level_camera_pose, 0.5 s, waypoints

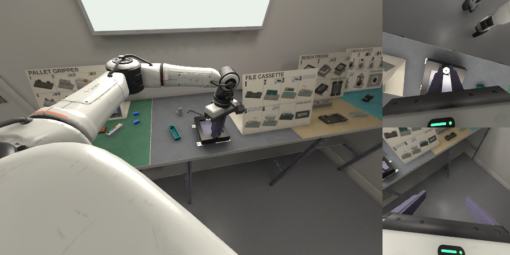R 416 189 -70, 29 83 47, 80 5 -59, 128. L 115 437 397, 0 100 0, -83 0 -56, 21. Base. Head 36 45. Camera 512, 0 71 71, 100 0 0
R604547233529583547580505441128 L529609349500600500417500444021 B500500500 E500500

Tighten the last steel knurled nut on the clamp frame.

R604547233530583547580505441128 L529609349500600500416500555000 E499500
